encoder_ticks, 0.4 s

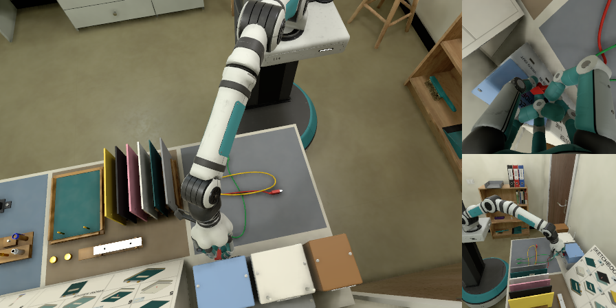R joints 32 56 54 18 48 -131, 774 -376 97, 45 0 -90, 1 100 0, 17, tips 0 -16 150, 26 -8 108, 7 15 149, -10 14 149, 20 6 93. Torso joints 554. Base. Camera 859 -324 927, -40 4 -91, 19 98 -4
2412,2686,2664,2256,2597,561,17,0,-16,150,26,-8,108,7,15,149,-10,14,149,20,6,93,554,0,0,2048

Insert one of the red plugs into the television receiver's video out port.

2428,2682,2691,2283,2592,509,2,0,2,141,26,-8,109,3,1,143,-6,7,146,20,6,93,554,0,0,2048
